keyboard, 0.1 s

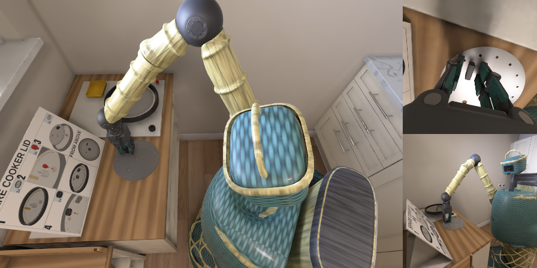R -336 849 474, 0 100 0, 100 0 3, 34. Base. Camera 1672, 1 84 55, 100 -1 0

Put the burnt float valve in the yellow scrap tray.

> r4
